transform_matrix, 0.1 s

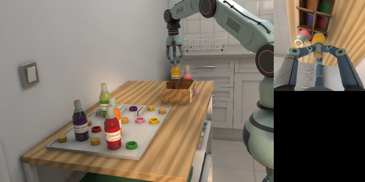R 455 -475 199, -1 -2 -100, 95 -32 0, 19, tips 0 -20 146, 13 7 145, -15 9 145. Base. Camera 127 1021 478, 34 -90 -28, -94 -34 -8
matrix: 0.320 0.948 -0.010 0.455 0.947 -0.320 -0.017 -0.475 -0.019 -0.004 -1.000 0.199; gripper: 0.019; thumb: 0.000 -0.020 0.146; index: 0.013 0.007 0.145; middle: -0.015 0.009 0.145
base: 0.000 0.000 0.000

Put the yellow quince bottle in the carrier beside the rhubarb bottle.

matrix: 0.320 0.947 -0.009 0.456 0.947 -0.320 -0.018 -0.474 -0.020 -0.003 -1.000 0.175; gripper: 0.022; thumb: 0.000 0.010 0.127; index: -0.021 -0.013 0.116; middle: 0.018 -0.014 0.116
